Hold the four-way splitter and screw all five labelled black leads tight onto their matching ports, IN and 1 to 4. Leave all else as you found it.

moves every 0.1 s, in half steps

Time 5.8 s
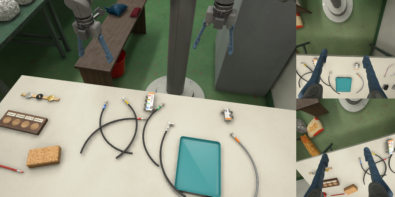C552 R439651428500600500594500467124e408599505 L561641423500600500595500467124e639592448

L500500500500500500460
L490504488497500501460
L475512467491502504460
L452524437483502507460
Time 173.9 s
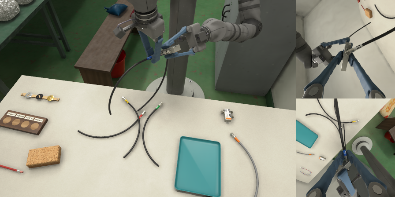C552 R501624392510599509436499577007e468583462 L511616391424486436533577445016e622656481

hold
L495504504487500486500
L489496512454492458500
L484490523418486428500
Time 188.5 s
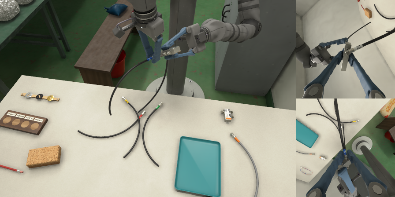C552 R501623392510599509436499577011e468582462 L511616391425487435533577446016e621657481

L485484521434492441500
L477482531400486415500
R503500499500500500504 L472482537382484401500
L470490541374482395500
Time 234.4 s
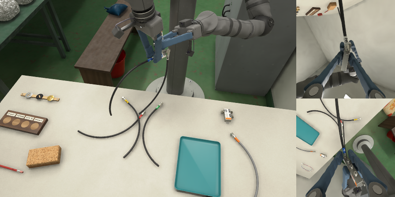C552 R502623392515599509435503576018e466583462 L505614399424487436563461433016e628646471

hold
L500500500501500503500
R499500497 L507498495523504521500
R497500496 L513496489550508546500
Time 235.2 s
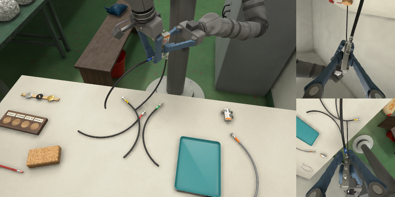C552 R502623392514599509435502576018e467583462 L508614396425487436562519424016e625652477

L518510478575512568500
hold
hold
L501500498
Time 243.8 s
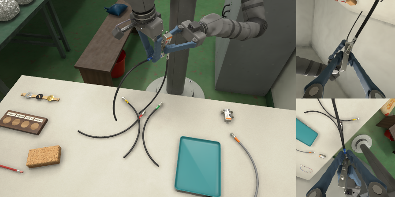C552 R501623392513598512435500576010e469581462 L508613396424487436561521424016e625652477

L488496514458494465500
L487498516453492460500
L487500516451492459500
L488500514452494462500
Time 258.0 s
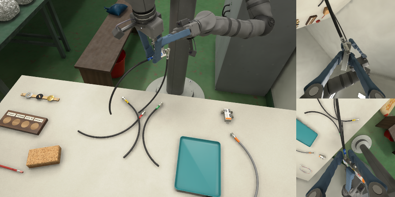C552 R501623392512599512435499576018e469581461 L504615401424487436558442442016e629646471

L515490485557510550500e492518516
L521488477581514569500e488526523
L525490473594516580500
L525496468599516583500
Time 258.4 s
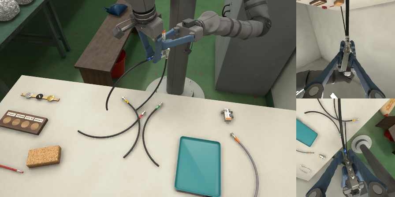C552 R501623392512599511435499576018e469581461 L507613398424487436565491424016e627649474

R500502500 L525502468594516580500
L519504476570512561500
hold
hold
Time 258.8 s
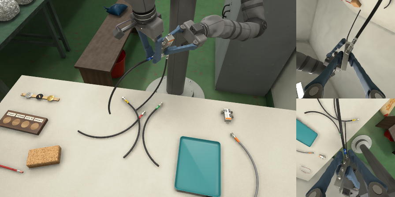C552 R501623392512599512435499576018e469581461 L509614394424487436556538426016e625653477

L501500498506500505500
hold
hold
hold
hold
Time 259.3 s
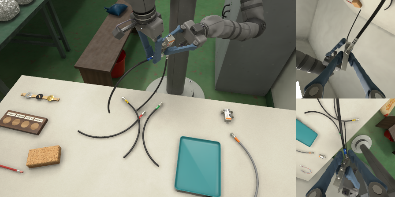C552 R501623392512599512435499576018e469581461 L509614394424487436555540427016e624653478

R500500500500500500482
hold
hold
hold
hold
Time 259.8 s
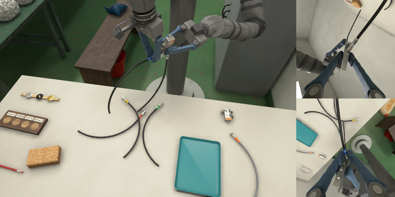C552 R501623392512599512435499576010e469581461 L510614394424487436555539427016e624654478

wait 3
L498498504494500495500
L496496507480496483500
L492494512465494471500
L488494514456492464500
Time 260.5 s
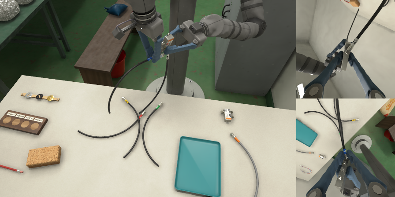C552 R501623392512599512435499576010e469581461 L509613395425487436559530425016e624653478

L487494516453492460500
L487496516451492459500
L488498514458494465500
L493498510470496475500
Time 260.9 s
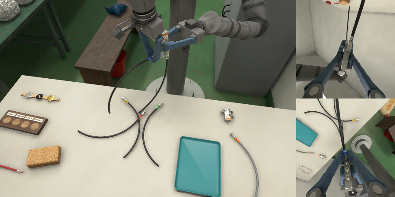C552 R501623392512599512435499576010e469581461 L507613397425487435565498424016e625651475

R500500500
hold
hold
hold
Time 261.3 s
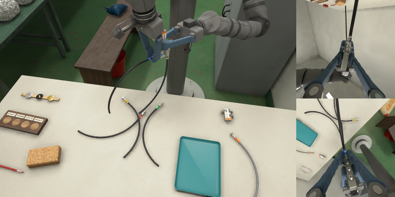C552 R501623392512599511435499576010e469581461 L507613398424487436565489425016e626650475

L495500504484498487500
L493502510470496475500
L489504512458494465500
L488506514453494460500
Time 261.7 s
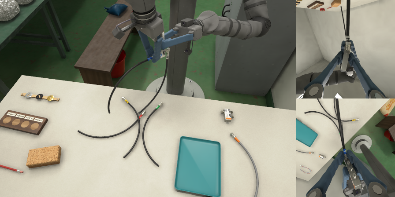C552 R501623392512599511435499576010e469581461 L505613399424487436565471430016e627649474

L488508514450492458500e514476478
L489508512451492459500e513476480
L491506509464494470500
hold
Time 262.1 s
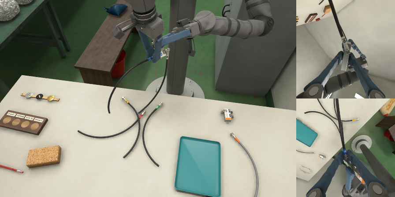C552 R501623392512599511435499576010e469581461 L504614401424487436559444442016e628646471

hold
hold
hold
R500500500500500500510
R500500500500500500508
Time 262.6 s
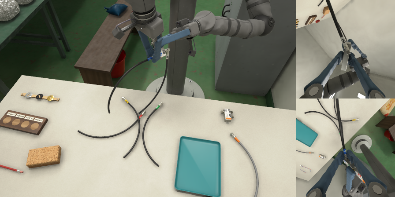C552 R501623392512599511436499576010e469581461 L503615401424487436558442443016e628646471

hold
hold
hold
R500500500
L500500500505502503500
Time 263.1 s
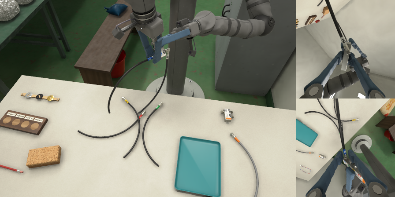C552 R501623392512599511436499576018e469581461 L504614401424487436558442443016e629646471

L508494493528506524500
L515490485557510547500
L523488478581514569500
L525492473594514580500
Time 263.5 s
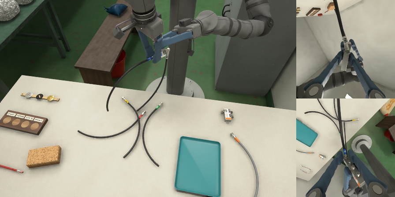C552 R501623392512599511435499576018e469581461 L505613400424487436564467431016e628648472

L527496469598514584500
L525502468595514583500
L519504476570510561500
L512502486542506537500
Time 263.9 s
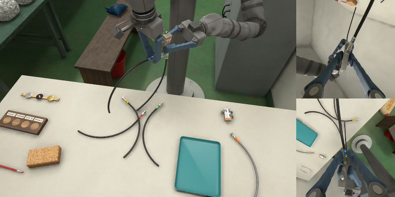C552 R501623392512599511435499576018e469581461 L509613395424487436559530425016e624653478

hold
hold
hold
hold
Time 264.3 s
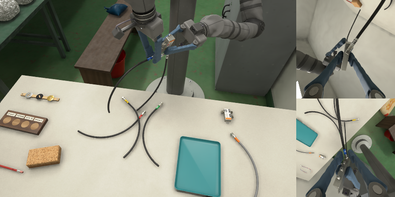C552 R501623392512599511435499576018e469581461 L510613394425487435556540427016e623654479

R499498502500500500482 L500500500
hold
hold
R500500500
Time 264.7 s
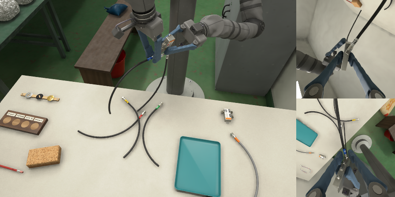C552 R501623392512599511436499576014e469581462 L510613394425487435556540427016e623654479

hold
hold
hold
hold
L499500502496500498500
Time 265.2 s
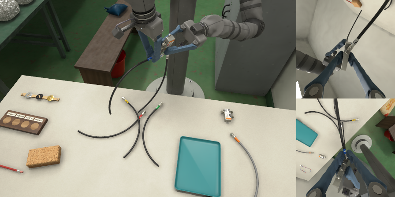C552 R501623392512599511436499576010e469581462 L510613394425487435556540427016e623654479

L497498505484498487500
L493496510470496475500
L489496512459494465500
L487496516453494460500
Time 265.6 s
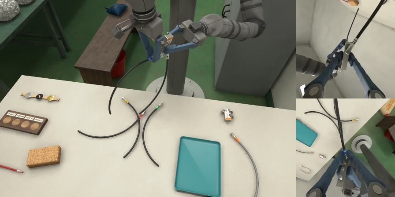C552 R501623392512599511436499576010e469581462 L509613395425487435560526424016e624653478

L487498516451494459500e518476478
L487500516451494459500e518476478
L490500511464496470500e515482483
Le510488489
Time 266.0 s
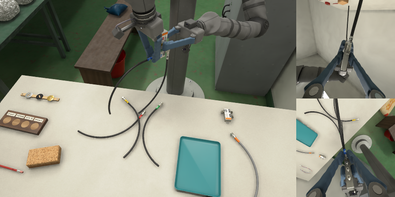C552 R501623392512599511436499577010e469581462 L507613398424486436565494424016e626651475

hold
hold
L500500500
hold
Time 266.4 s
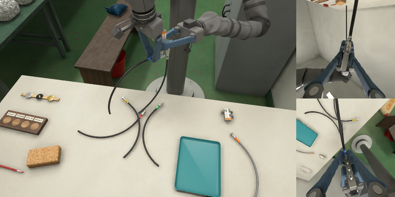C552 R501623392512599511436499577010e469581462 L507613398424486436565489425016e627650474

L500500500497498496500
L495502504484496487500
L493504510470494475500
L489504512459494465500
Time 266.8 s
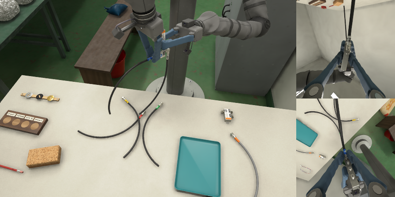C552 R501623392512599511435499576010e469581462 L506613399424486436565478427016e626650474

L488506514453492460500
L487508511452492457500
L489510512453492460500
L492508507465494468500
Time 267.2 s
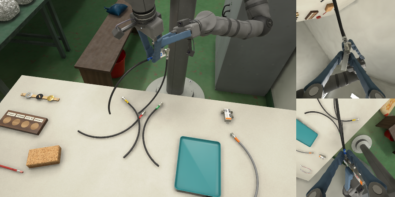C552 R501623392512599511436499577010e469581462 L504614401424486436560448439016e628647472

hold
L499502502
hold
hold
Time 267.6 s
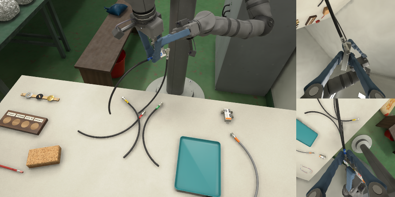C552 R501623392513599511436499577010e469581462 L503615401424487436558441444016e628646471

hold
R500500500500500500510
R500500500500500500508
hold
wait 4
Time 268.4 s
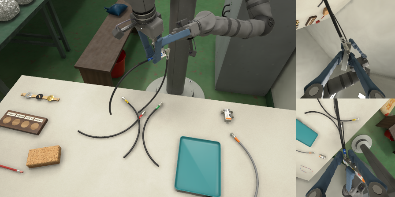C552 R501623392513599511436499577020e469581462 L504615401424487436558441444016e629646471

hold
hold
hold
L502496496515504515500
R499498502 L511490488543508538500e494514512
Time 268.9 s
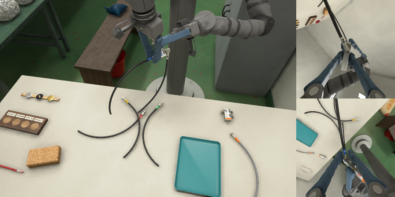C552 R501623392513599511436499577018e469581462 L504615401424487436558442443016e628646471

R501498503500498500500 L517488480570512561500e489524521
L524488474589514575500
L526494471597516582500
L528500467598516584500
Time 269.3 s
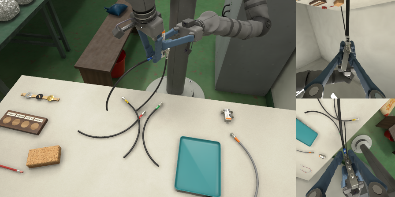C552 R501622393512599511435499576018e469581462 L507613398424487436565491425016e627650474

L524504472582514572500
L515504483556508549500
hold
L502500496
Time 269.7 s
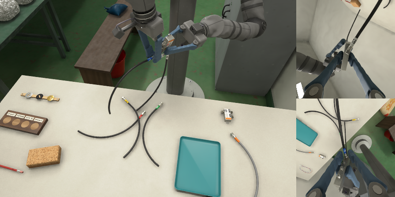C552 R501622393512599511435499576018e469581462 L509614395424487436556538426016e624653478

hold
hold
L500500500
hold
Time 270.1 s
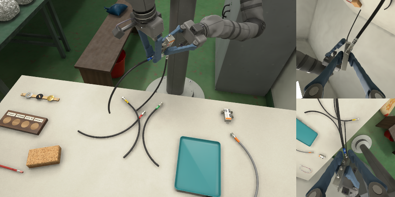C552 R501622393512599511435499576018e469581462 L509614394425487436556539427016e624654478

R500500500500500500482
hold
hold
hold
hold
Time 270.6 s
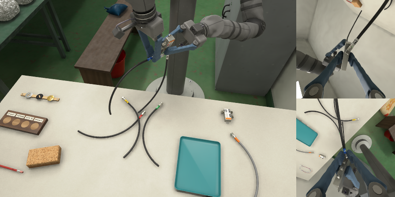C552 R501623393512599511435499576010e469581462 L510614394425487436555539427016e624654478

hold
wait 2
L500500500498500499500
L497498505486498488500
L493496510470496475500
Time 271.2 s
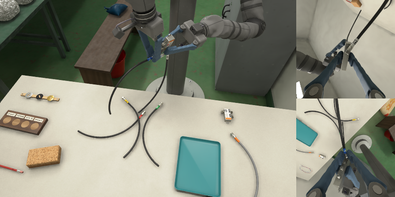C552 R502623393512599511435499576010e469581462 L509614395425487436557536426016e624654478

L489494512458492465500
L488494514453492460500
L487496516450492458500
R500500500 L488498514451492459500
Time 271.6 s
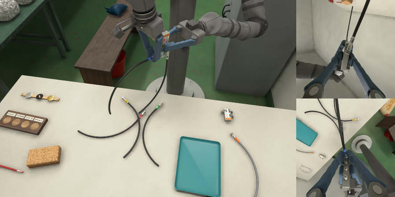C552 R502622393512599511435499576010e469581462 L507613397425487436564505424016e625652476

L492500512464494470500
hold
hold
hold
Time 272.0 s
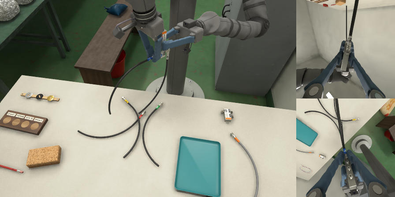C552 R502623393512599511435499576010e469581462 L507613398425487436565489425016e626650475

hold
hold
L495500504484498487500
L492502507471496474500
L489504512458494465500
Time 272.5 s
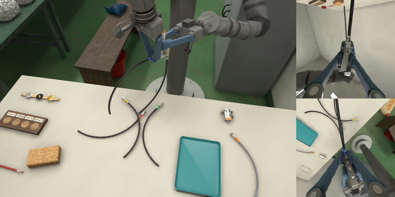C552 R501623392513599511435499576010e469581462 L506613399424487436565479427016e626650474

L489506512451492459500
L489508512450492458500
L489508512451492459500
L492506507463494467500
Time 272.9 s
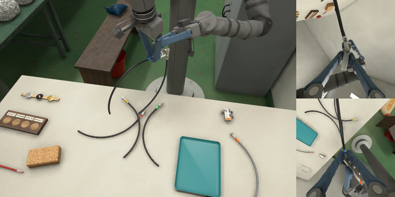C552 R501623393513599511435500576010e469581462 L504614401424486437560449439016e628648472

L495504504
Le506486488
hold
hold
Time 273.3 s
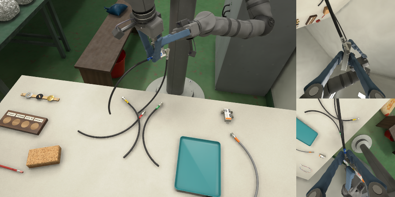C552 R502623393513598511435500576010e469581462 L503615401424487437558441443016e629646471

hold
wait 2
R500500500500502500510
R500500500500502500508
hold
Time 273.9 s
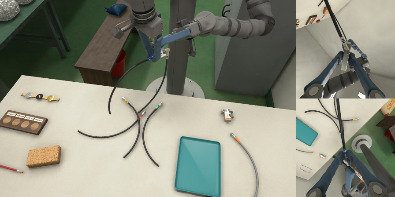C552 R501623392513598511435500576012e469581462 L504615401424487437557441443016e629645471

hold
R500500500
hold
L501498498504500505500
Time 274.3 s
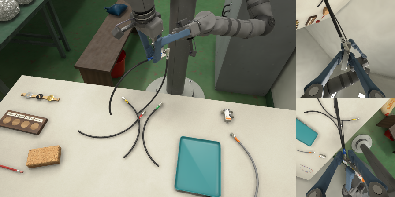C552 R501623392513598511436500576018e469581462 L504615401424487436557441444016e629645470

L506494492529504526500
R498502499 L515490485557510550500
L521488477581514569500
L525490473594516580500
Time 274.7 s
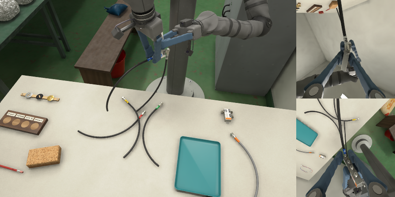C552 R501623392513598511436500576018e469582462 L506613399424487436565474428016e627648473

L527496469598516584500
L526502471596516581500
L519504476570512561500
L512502486
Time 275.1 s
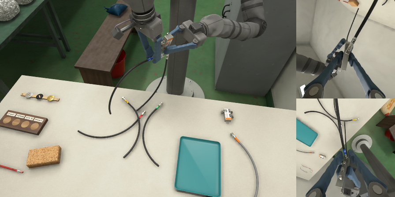C552 R501623392513598511436500576018e469582462 L509614395424487436557533425016e624653477

hold
L501500498506500505500
L500500500
hold
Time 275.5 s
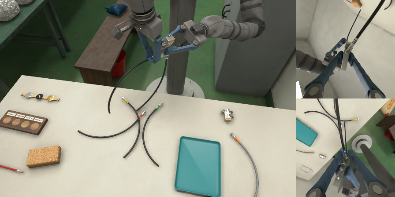C552 R501623392513598511436500576018e469582462 L509614394424487436555539427016e624654478

hold
R500500500500500500482
hold
hold
hold
